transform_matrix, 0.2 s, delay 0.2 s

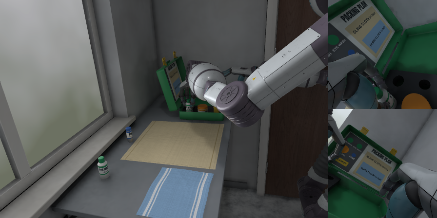R 475 -494 115, 62 -5 -79, 78 -7 62, 55, tips 21 20 153, 30 96 155, 6 96 154. L 657 -243 84, 1 -3 -100, -72 70 -3, 26, tips 21 -34 153, 31 -81 155, 6 -80 154. Base. Camera 355 994 560, 32 -87 -36, -95 -31 -9
right matrix: 0.084 0.784 0.616 0.475 0.996 -0.066 -0.052 -0.494 0.000 0.618 -0.786 0.115; gripper: 0.055; thumb: 0.021 0.020 0.153; index: 0.030 0.096 0.155; middle: 0.006 0.096 0.154
left matrix: -0.697 -0.717 0.009 0.657 -0.717 0.697 -0.029 -0.243 0.015 -0.027 -1.000 0.084; gripper: 0.026; thumb: 0.021 -0.034 0.153; index: 0.031 -0.081 0.155; middle: 0.006 -0.080 0.154
base: 0.000 0.000 0.000

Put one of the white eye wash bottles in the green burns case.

right matrix: 0.084 0.785 0.614 0.475 0.996 -0.065 -0.053 -0.494 -0.001 0.616 -0.788 0.115; gripper: 0.056; index: 0.030 0.095 0.155
left matrix: -0.697 -0.717 0.009 0.657 -0.717 0.697 -0.029 -0.243 0.015 -0.027 -1.000 0.074; gripper: 0.011; thumb: 0.026 -0.068 0.141; index: 0.029 -0.058 0.146; middle: 0.006 -0.069 0.150
